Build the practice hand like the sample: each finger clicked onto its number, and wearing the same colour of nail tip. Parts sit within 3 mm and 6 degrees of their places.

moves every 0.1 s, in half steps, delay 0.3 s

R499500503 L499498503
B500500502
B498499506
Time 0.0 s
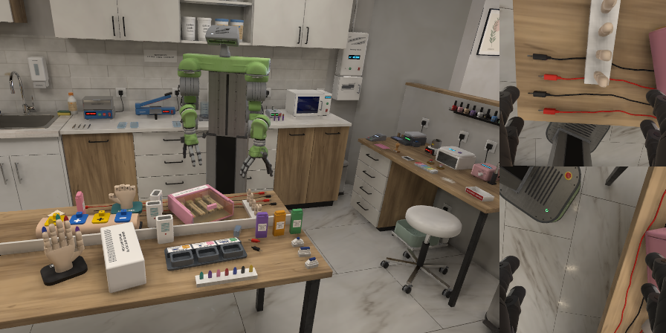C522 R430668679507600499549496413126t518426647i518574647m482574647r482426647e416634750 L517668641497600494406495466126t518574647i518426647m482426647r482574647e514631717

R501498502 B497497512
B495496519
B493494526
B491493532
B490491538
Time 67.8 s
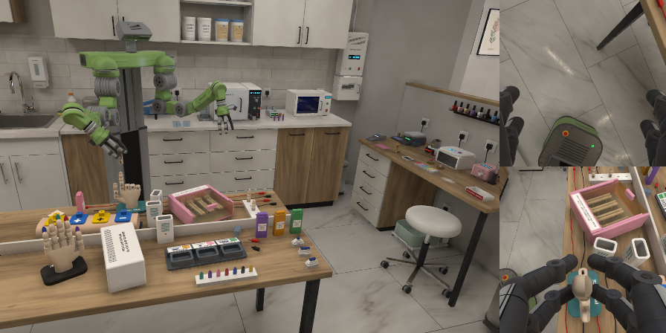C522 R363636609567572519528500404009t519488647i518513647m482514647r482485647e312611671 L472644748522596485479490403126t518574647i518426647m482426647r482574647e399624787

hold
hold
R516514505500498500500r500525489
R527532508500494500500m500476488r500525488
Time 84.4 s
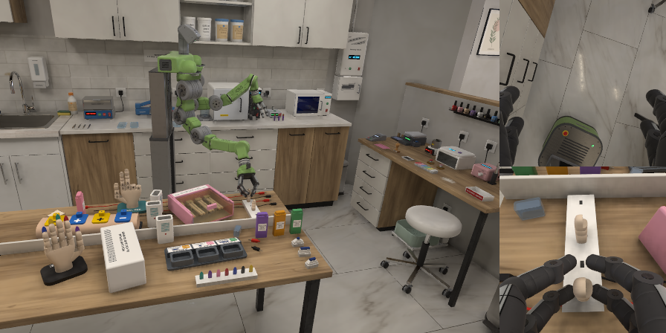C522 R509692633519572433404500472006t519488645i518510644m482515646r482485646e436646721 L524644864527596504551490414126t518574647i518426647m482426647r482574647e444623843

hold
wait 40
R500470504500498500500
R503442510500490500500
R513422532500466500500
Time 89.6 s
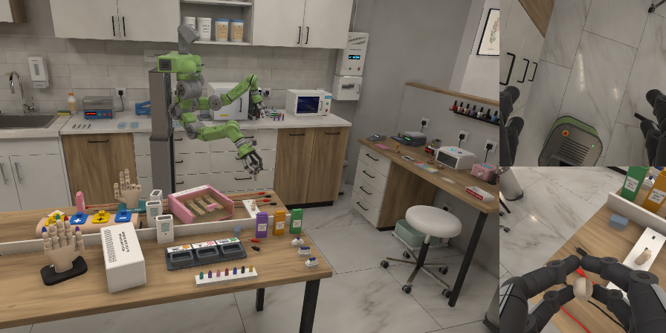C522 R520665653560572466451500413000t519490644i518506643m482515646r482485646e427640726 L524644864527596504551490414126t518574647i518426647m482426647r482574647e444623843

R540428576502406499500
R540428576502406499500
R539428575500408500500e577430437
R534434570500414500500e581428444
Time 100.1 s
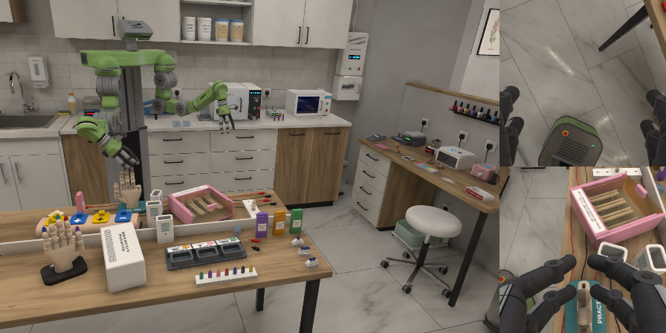C522 R374650612566572521530500405009t519487646i518512647m482515646r482485646e318619674 L473644750523596486482490402126t518574647i518426647m482426647r482574647e399622789

Rt500504500i500496500m500495500r500505500
Rt500504500i500497500m500495500r500505500
R499506503t500502500i500499499m500498500r500502500
R499516503t500504499i500492497m500494498r500506498
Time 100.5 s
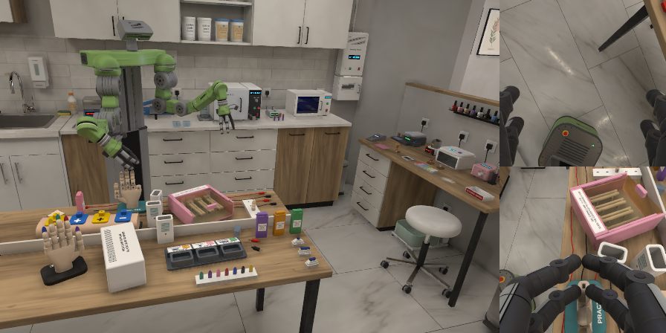C522 R374650612566572521530500405000t519492646i518507647m482509647r482491647e318619674 L473644750523596486482490402126t518574647i518426647m482426647r482574647e399622789

R497524504t500504498
R497524504
R497524504
R499528503
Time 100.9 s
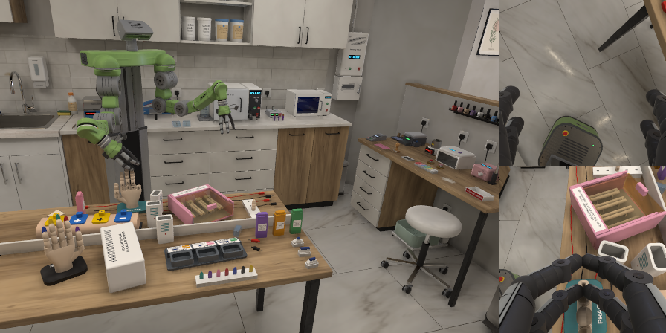C522 R374652612566572521530500405000t519493647i518506647m482507647r482494647e318620674 L473644750523596486482490402126t518574647i518426647m482426647r482574647e399622789

R497528499
hold
R496526500
Ri500494497
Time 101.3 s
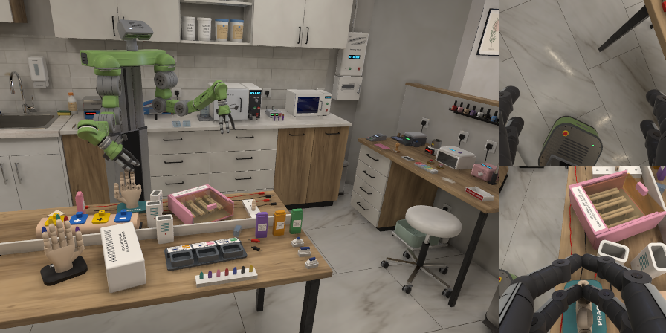C522 R374653612567572520530499405000t519493647i518505647m482506646r482493647e318621674 L473644751523596485482489402126t518574647i518426647m482426647r482574647e399622789

R496522502t500503498m500497499
R496498502r500506498
R493474499503500501500i500495498
R482456492502512499500t500499499i500501499m500502500r500500499
R469450485499528498500t500490500i500511500m500511501r500489500
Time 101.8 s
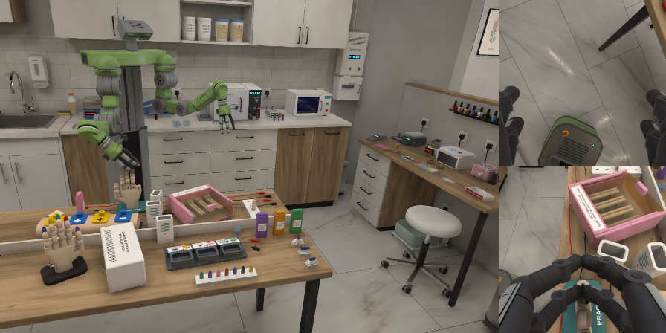C522 R374654612567572520530499405000t519493647i518505647m482505645r482493647e318621674 L473644751523596485482489402126t518574647i518426647m482426647r482574647e399623788

R446466477500550500500t500485500i500518500m500517501r500483500
R431482465500568500500t500487501
R419500456500580500500
R418514449500584500500t500498500
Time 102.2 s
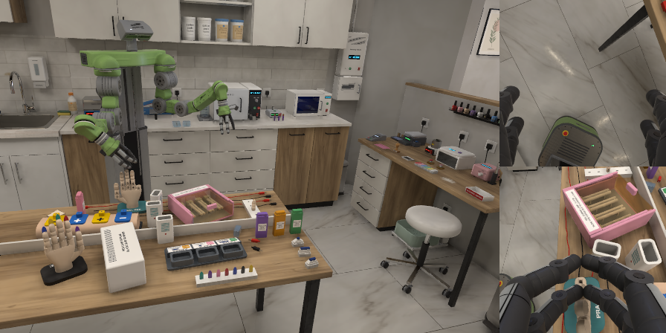C522 R371647610568572515521500402002t519490646i518507646m482509646r482492646e316619676 L473644750523596486482490402126t518574647i518426647m482426647r482574647e399623788

R416524446500586500500
R414530447498588501500t500501500i500499500
R412530448498588501500i500499500
R412530448498588501500
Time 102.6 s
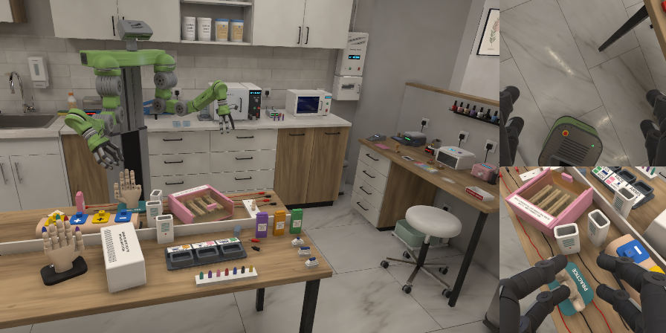C522 R355646600566572479469501405030t519477647i518523647m482523647r482478646e310625686 L473644751523596486482490402126t518574647i518426647m482426647r482574647e399622789

R414530447498588501500
R414532447498586501500
R414532447498588501500
R416532446499586503500
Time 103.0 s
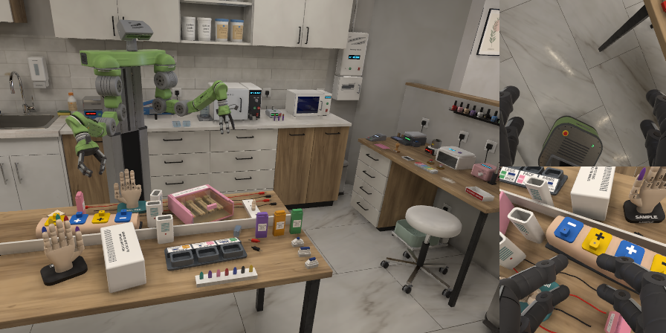C522 R337653588541572445419501441029t519478647i518522647m482523647r482477646e309632695 L473644750523596486482490402126t518574647i518426647m482426647r482574647e399622788

R425528450499580503500
R433524457498570501500
R448518467498556501500
R465512478498538501500
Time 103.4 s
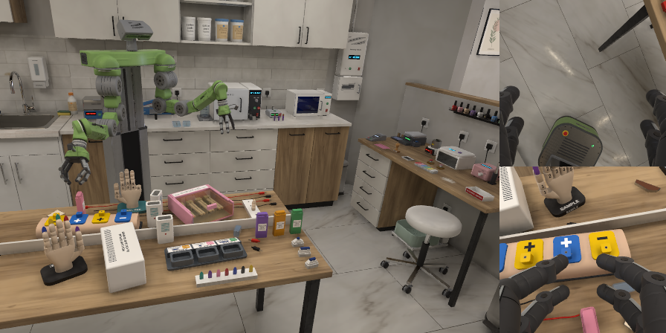C522 R318659576502572431400501497028t519478647i518522647m482523647r482477646e311633694 L473644751523596486482490402126t518574647i518426647m482426647r482574647e399622788

R484504491501520502500
R493500499501508502500
R499498503
hold
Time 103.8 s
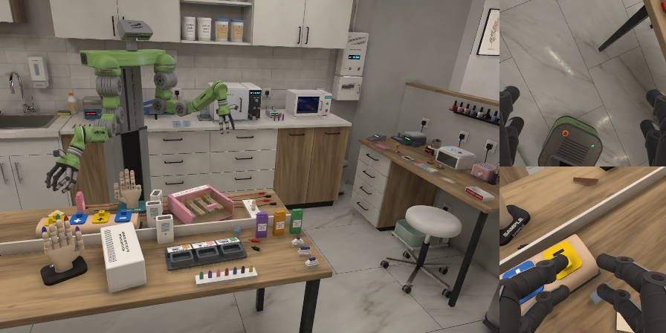C522 R306663568475572435407501537028t519478647i518522647m482523647r482477646e313632685 L473644750523596486482490402126t518574647i518426647m482426647r482574647e399622788

hold
hold
hold
R499500503
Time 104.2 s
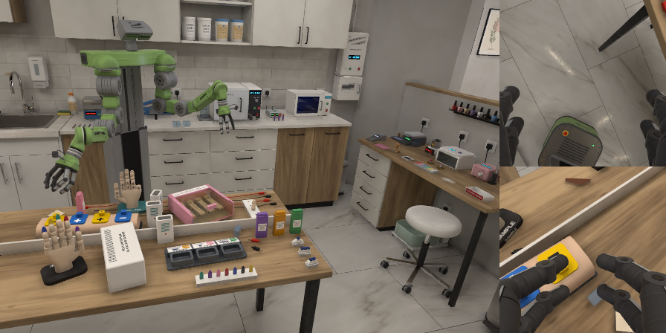C522 R305663568472572436408500540028t519478647i518522647m482523647r482477646e313631684 L473644750523596486482490402126t518574647i518426647m482426647r482574647e399622788

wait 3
B502501503
B508503511
R501498502 B516507523
B525512537
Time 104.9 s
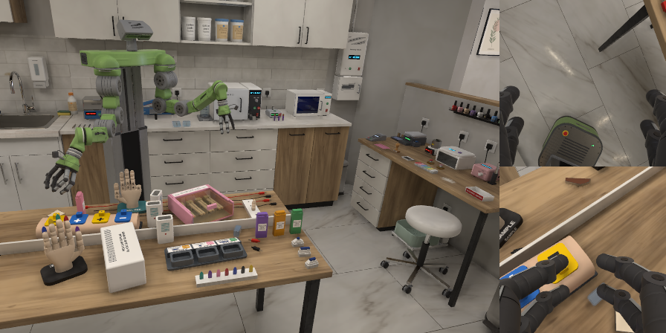C522 R305664568472572436408500540028t519478647i518522647m482523647r482477646e313631684 L473644750523596486482490402126t518574647i518426647m482426647r482574647e399622788

B533516549
B540520559
B545523566
B549526573
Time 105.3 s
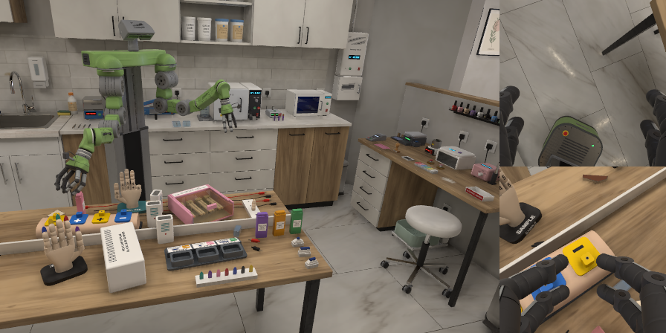C522 R322664566477572435406501534028t519478647i518522647m482523647r482477646e325631682 L479643758524596487488490401126t518574647i518426647m482426647r482574647e404623792

B551527578
B553528581
B553528581
B552528580
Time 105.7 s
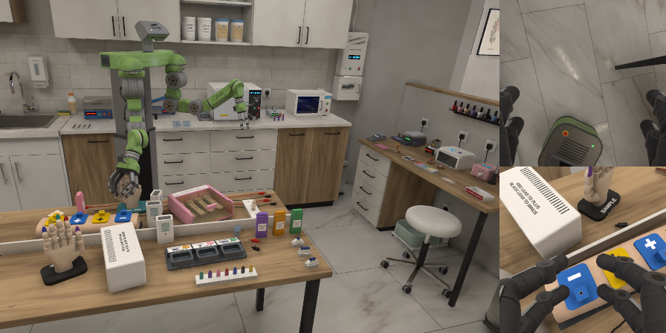C522 R382664566488572432401500517028t519478647i518522647m482523647r482477646e362631681 L501644784525596492506490401126t518574647i518426647m482426647r482574647e420623804

B549526575
B546523569
B541520560
B534517551
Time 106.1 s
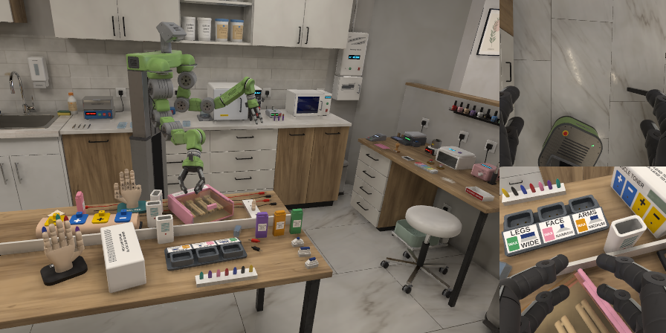C522 R453664583504572431400500493028t519478647i518522647m482523647r482477646e407631690 L519644822527596498529490405126t518574647i518426647m482426647r482574647e435622822

B526513540
B518509528
B510504514
hold
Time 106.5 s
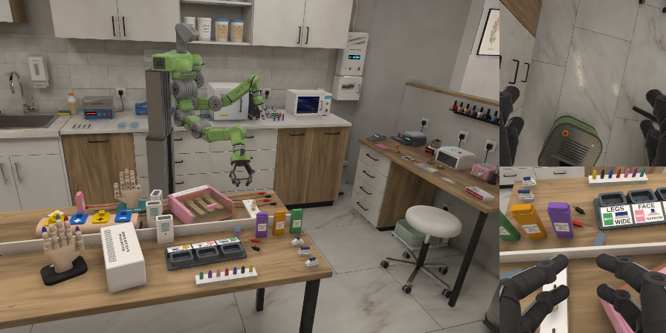C522 R505664607516572433403500476028t519478647i518522647m482523647r482477646e440631703 L527644854527596502545490411126t518574647i518426647m482426647r482574647e444622839

hold
hold
hold
hold
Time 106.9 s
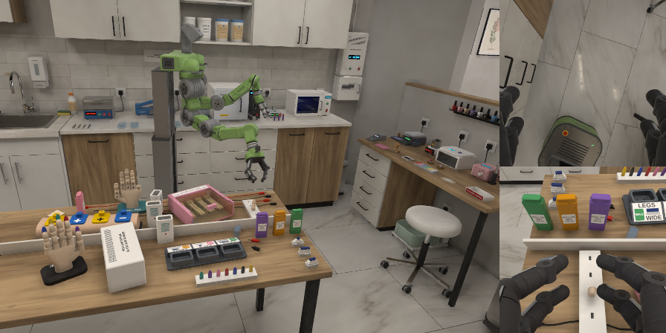C522 R518663616520572433404500471028t519478647i518522647m482523647r482477646e449631708 L528644864527596503550489414126t518574647i518426647m482426647r482574647e446622844

hold
hold
hold
hold
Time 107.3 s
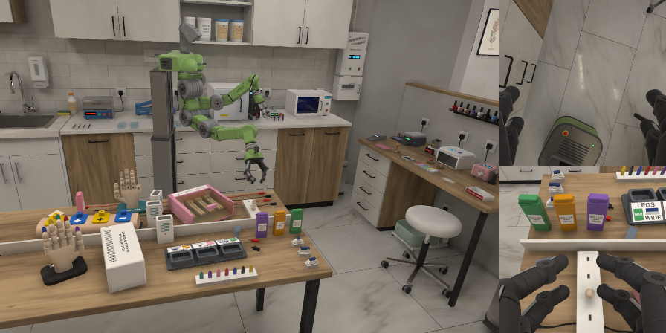C522 R518664614520572434404500471028t519478647i518522647m482523647r482477646e449631708 L527644862527596504550490414126t518574647i518426647m482426647r482574647e446622844

hold
R495520498
R493546495
R487572489500502500500
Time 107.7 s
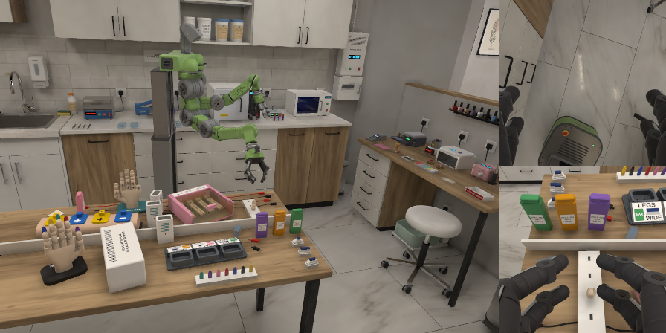C522 R518664615520572434404500471028t519478647i518522647m482523647r482477646e449631708 L527644863527596504550490414126t518574647i518426647m482426647r482574647e446622844

R484582484
R486588487
R490582494499502498500
R496564500
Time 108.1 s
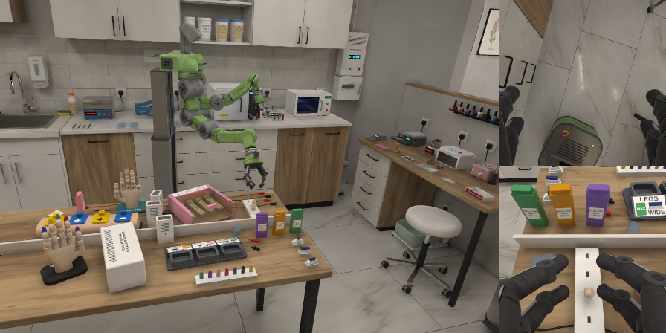C522 R517672613520572434404500471028t519478647i518522647m482523647r482477646e449634708 L527644863527596504550490414126t518574647i518426647m482426647r482574647e446622844

R496542502
R499520503
hold
hold
